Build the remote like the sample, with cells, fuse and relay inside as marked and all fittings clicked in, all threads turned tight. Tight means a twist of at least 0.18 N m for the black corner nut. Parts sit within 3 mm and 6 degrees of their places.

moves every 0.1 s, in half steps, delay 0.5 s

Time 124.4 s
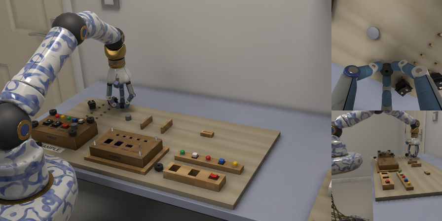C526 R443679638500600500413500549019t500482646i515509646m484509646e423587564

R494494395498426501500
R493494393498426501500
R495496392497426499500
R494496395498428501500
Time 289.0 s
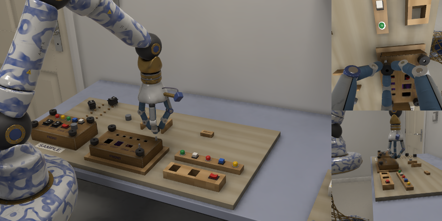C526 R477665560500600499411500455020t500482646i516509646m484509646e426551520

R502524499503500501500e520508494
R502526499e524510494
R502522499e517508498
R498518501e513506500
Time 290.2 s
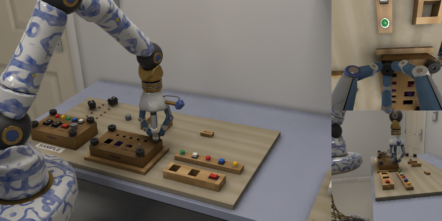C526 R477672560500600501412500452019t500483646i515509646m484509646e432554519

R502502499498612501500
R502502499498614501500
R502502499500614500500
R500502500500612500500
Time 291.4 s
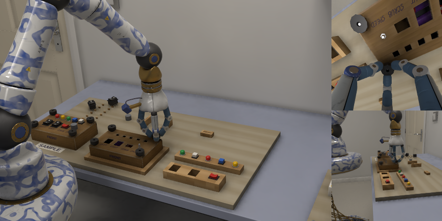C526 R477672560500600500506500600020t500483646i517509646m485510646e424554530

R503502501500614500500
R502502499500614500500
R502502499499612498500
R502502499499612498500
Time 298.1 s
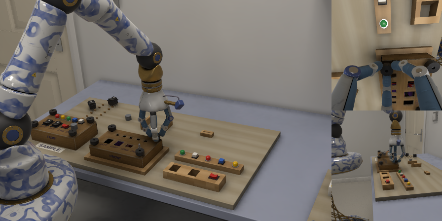C526 R477672560500600500411500454021t500482646i516509647m483510647e432554520

R502500499500610500500i480490488m520486487
R502500499500610500500
R502500499500610500500
R502500499500610500500
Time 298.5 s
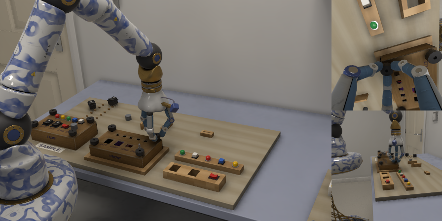C526 R477672560500600500401500486019t500483646i516508646m485510647e431554521

R502500499500610500500
R502500499500612500500m519485488
R502500499498612501500
R502500499498610501500
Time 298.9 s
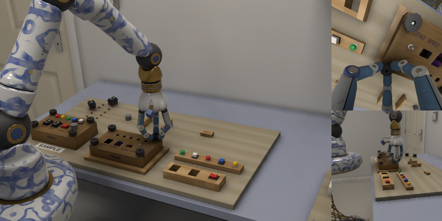C526 R477672560500600500417500556019t500483645i515509646m485510646e428554525

R502500499500610500500
R502500499500610500500e479508529
R502500499500610500500
R501500497500610500500t500515493m517485489
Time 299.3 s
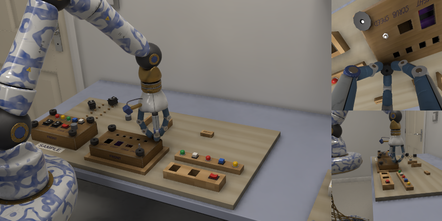C526 R477672560500600501498499600019t500483646i515509646m486510646e424554530

R501500497500612500500
R501500497500610500500
R501500497500610500500
R499500498500612500500
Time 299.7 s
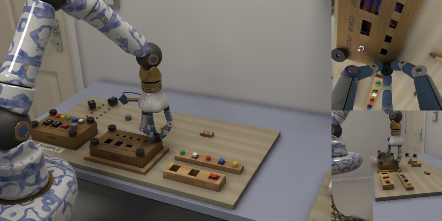C526 R477672560500600500565500576019t500483646i516508646m486510646e421556535

R499502498498610501500e477520537
R500502500498610501500
R500500500500610500500
R499500498500610500500
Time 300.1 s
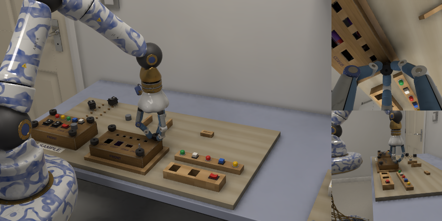C526 R477672560500600500600500492019t500482646i516508646m485509646e417558541

R500502500500610500500
R500502500499610498500e477530537
R500500500500612500500
R500500500500604500500
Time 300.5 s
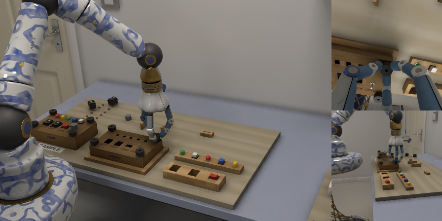C526 R477672560499600500560500420019t500482646i515508646m485509647e412562548

R500500500500564500500
Rt500516492i482490490
R500500500498502501500t500514493i485492492m516488490
Rt500511494i488494494m513490492
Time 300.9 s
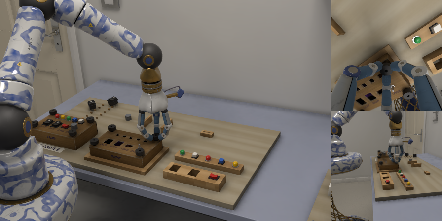C526 R477672560500600500481500402019t500482646i515508646m485508647e408567555

hold
hold
Ri487493494
R500500500500504500500t500506498i493497497m507495497
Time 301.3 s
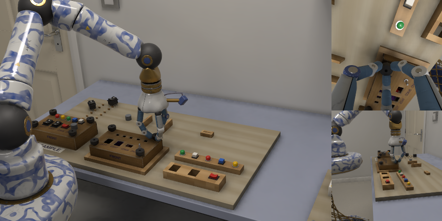C526 R477672560500600501436501423019t500482646i515508646m484508647e405570559

R500500500500510500500t500500501i499500500m500500501
R500500500500510500500t500499500i501501500m499500500
Rt500499500i501501500m499500500
R502498499500476500500t500498499i501501499m498500499
R502494499500430500500t500497499i502501499m497501499
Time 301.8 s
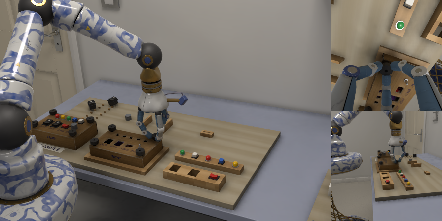C526 R477672560500600500437500423019t500482646i515508646m484508647e405571559

R500492500500398500500t500495500i505503500m494503499e512472471
R500492500500388500500m496503500e513472468
R500496500502388499500e516472466
R500498500502390499500
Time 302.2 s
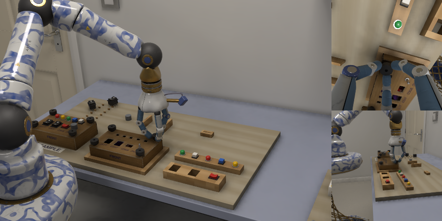C526 R477672560500600500432500426023t500480646i517509647m483510647e405571559

R500498500500390500500
R500500500500388500500
R500500500500388500500
R500498500500390500500
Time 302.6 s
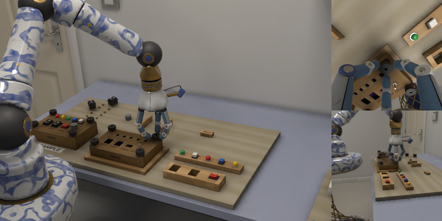C526 R477671560500600500482500402031t500476646i520511646m479511646e408566554

R500498500500388500500
R502500499500388500500
R499500498500390500500
R500500500500390500500
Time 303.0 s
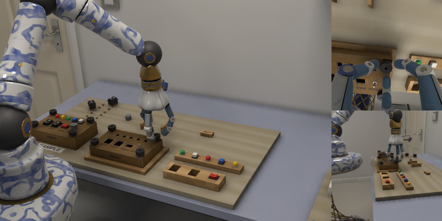C526 R477671560500600500570500428034t500475646i522512646m478513647e412560546

R500498500500388500500e515492481
R500500500500388500500
R500500500500388500500
R500500500500390500500
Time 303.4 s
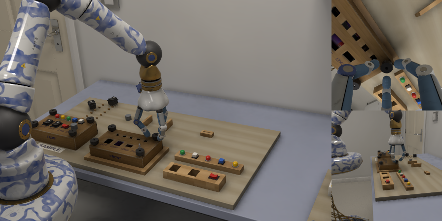C526 R477671560500600500600500505034t500475646i522512646m478513647e417557539

R500500500500390500500
R500500500500388500500
R500498500500388500500
R500498500500390500500
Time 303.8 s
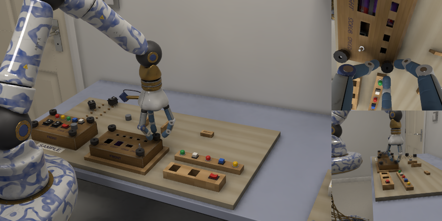C526 R477671560500600500562500578034t500475646i522512646m478513647e420555534

R500500500500390500500
R500500500500388500500
R499502498500388500500
R499504498500388500500e511502487
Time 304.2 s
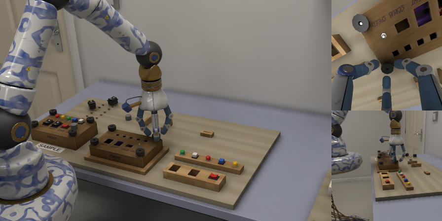C526 R477671560500600500482500598034t500475646i522512646m478513647e424554529

R500506500500388500500
R500506500500390500500
R502504499500414500500
R500502500500460500500
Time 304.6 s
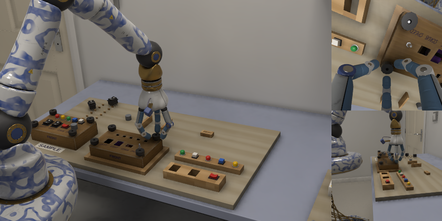C526 R477671560500600500415500552034t500475646i522512646m478513647e428553524

hold
R500500500502500499500
hold
R499500498500500500500
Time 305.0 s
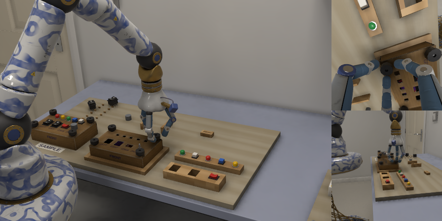C526 R477672560500600500404500471034t500475646i522512646m478513647e431554521

R500500500t500504500i496498500m505498500
hold
Rt500504500i496498500m505497500
Rt500504500i496498500m505497500
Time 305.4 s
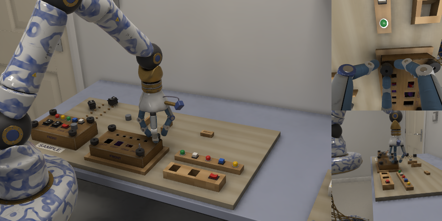C526 R477672560500600500411500454034t500475646i522512646m478513647e432554520

Rt500504500i496498500m500499499
Rt500504500i496498500m500500499
Rt500499500i496498500
Rt500502499i497498499m504497499
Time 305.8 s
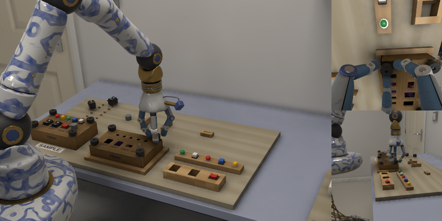C526 R477672560500600500411500454029t500478646i519511646m481511647e432554520

Rt500508497i491494495m512493495
Rt500510496i490494494m513492494
R500500500500526500500t500511495i488493493m514492493
R500500500500570500500t500511495i487492492m515492492
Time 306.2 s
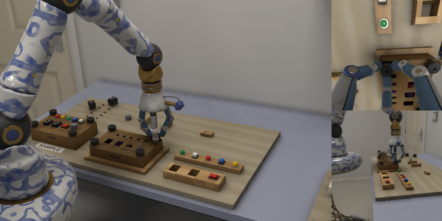C526 R477672560500600500411500454023t500481647i516509647m482511647e432554520

R500500500500600500500m515491492
R500500500500610500500t500512494i484493491m516489491
R500498500500610500500t500514493i481493489m517487489
R501498502500610500500i480492489m518486489
R501500502500610500500t500514493i480492488
R502500499500610500500
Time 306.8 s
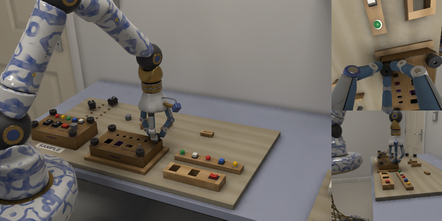C526 R477672560500600500403500477019t500483646i515507646m484511646e431554521

R502500499500610500500
R502498499500610500500
R503498501500612500500i479493488m517485488
R502500499500612500500
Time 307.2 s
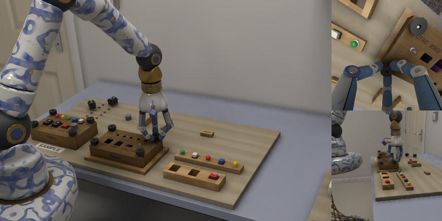C526 R477672560500600500412500547018t500483646i515507646m484511646e428554525

R502500499500610500500
R504498498500610500500
R504498498500610500500
R504500498500612500500e480510531
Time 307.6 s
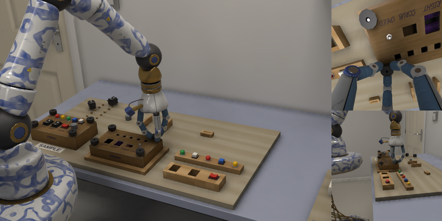C526 R476672560500600500486500599018t500483646i515507646m485511646e425555529

R503500496500612500500i478494488m516485489
R503500496500610500500
R503500496500610500500
R502500495500610500500
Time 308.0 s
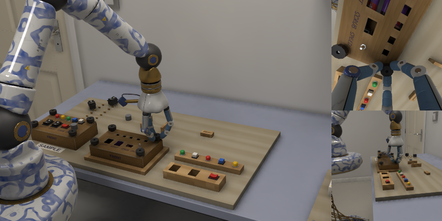C526 R476673560500600500565500576018t500483646i515507646m485510646e421556534

R500500496498610501500
R500500496498612501500e476520536
R501500497500612500500
R499500498500610500500
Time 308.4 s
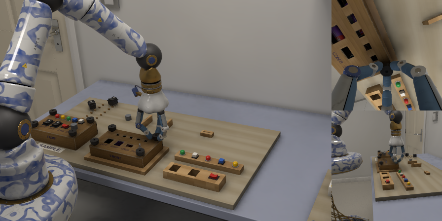C526 R477673561500600500600500502018t500483646i515507646m484510646e417558541

R499500498500610500500
R499500498498610501500
R499500498498610501500i481493489m519487489
R499500498500610500500e477532537
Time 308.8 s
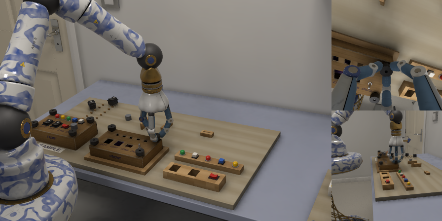C526 R477673560500600500568500427018t500483646i514507646m483509646e413561547

R497500499500586500500
R498500501500542500500
R500500500
hold
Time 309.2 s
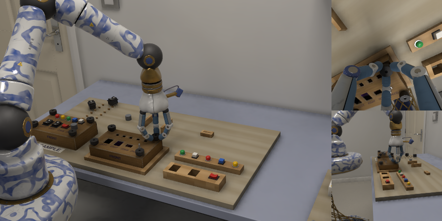C526 R477673560500600500491500400018t500483646i513508645m483509646e409566554

hold
R500500500500506500500t500508497i490497495m510493495
R500498500500510500500t500499500i499500500m501500500
Ri501500500m499500500
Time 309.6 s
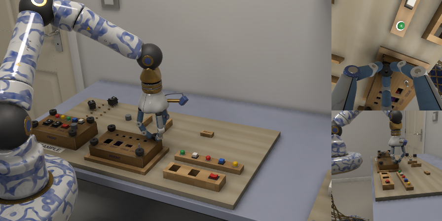C526 R477673560500600500436500423018t500483646i513508645m483509646e406571559

R500498500500494500500t500499500i501501500m499500500
R500494500499454498500t500498499i501501499m498500499
R500492500499412498500t500498499i501501499m498501499
R499492498500392500500t500495500i506503500m496503500
